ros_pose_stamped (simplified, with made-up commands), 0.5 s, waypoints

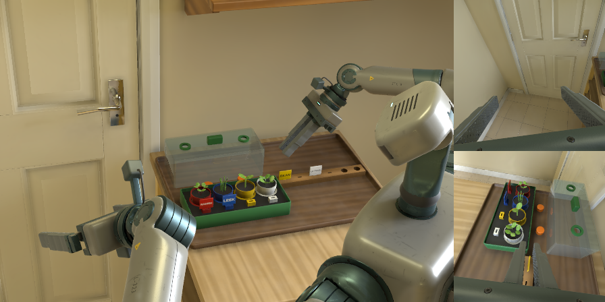R 578 -482 132, 38 52 -77, 81 -59 0, 15. L 483 344 442, 82 -18 -54, -25 -97 -6, 128. Base. Camera -250 1006 1248, 47 -69 -56, -81 -59 5
right_pose: {position: {x: 0.5777, y: -0.4819, z: 0.1320}, orientation: {x: -0.838, y: -0.425, z: -0.306, w: 0.154}}
right_gripper: {position: 0.0149}
left_pose: {position: {x: 0.4825, y: 0.3438, z: 0.4419}, orientation: {x: 0.867, y: -0.125, z: 0.480, w: 0.036}}
left_gripper: {position: 0.1280}
base: {forward: 0.0000, left: 0.0000, turn_left: 0.000}

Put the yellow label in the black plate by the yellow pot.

right_pose: {position: {x: 0.5761, y: -0.4987, z: 0.0529}, orientation: {x: -0.840, y: -0.424, z: -0.302, w: 0.154}}
left_pose: {position: {x: 0.4828, y: 0.3441, z: 0.4417}, orientation: {x: 0.867, y: -0.125, z: 0.481, w: 0.036}}
